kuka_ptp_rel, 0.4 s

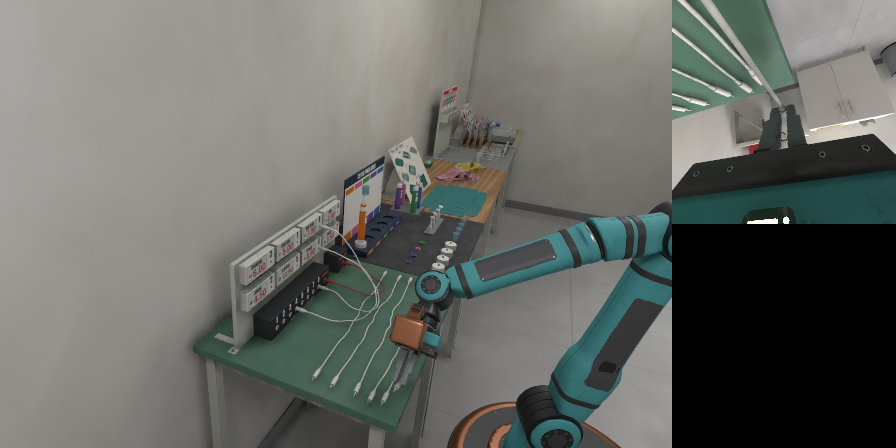R joints -7 -20 136 54 53 -93, 466 196 75, 24 68 -69, -94 34 0, 9. Base. Camera 470 1011 795, 18 -90 -39, -97 -22 5

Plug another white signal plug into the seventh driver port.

PTP_REL {A1 4.26, A2 -3.60, A3 -2.39, A4 -4.92, A5 -4.06, A6 14.37}
GRIP(0.4)
